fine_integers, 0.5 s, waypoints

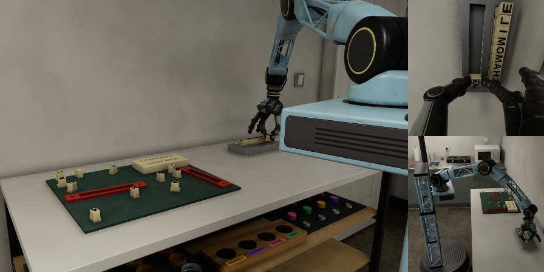R 670 -609 72, 5 -1 -100, 98 -19 5, 18, tips 0 -21 176, 30 100 174, 0 20 178, -30 101 174. Base. Camera -106 765 395, 64 -74 -21, -75 -66 2
67005,-60929,7222,23940,19775,492,1764,0,-2127,17579,3034,9972,17379,0,1966,17810,-3034,10071,17386,0,0,0

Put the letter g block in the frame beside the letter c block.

66854,-61060,6822,23821,19665,651,295,0,-1653,17410,3034,9943,17394,0,1177,17573,-3034,10063,17392,2,0,-9
